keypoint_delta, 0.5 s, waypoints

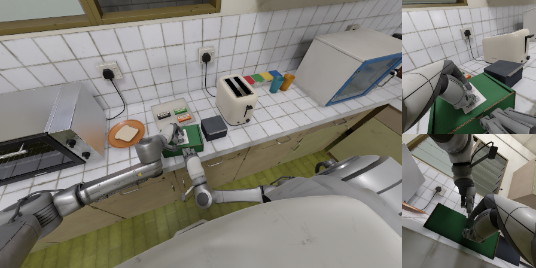R -82 642 364, -38 46 80, -9 -88 46, 6, tips 16 35 134, 17 66 135, 7 47 80, -11 44 71. L -94 600 435, 41 87 28, 2 30 -95, 4, tips 16 -37 134, 17 -67 135, 7 -47 80, -11 -43 72. Base. Head -23 53. Camera 693, 0 80 60, 100 0 0

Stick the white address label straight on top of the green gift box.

R500500501500504498499496502t500500500i499505501m500500500r500500500 L502504489501503487501496511t498512502i500500500m500500500r500500500 B500500500 E500500
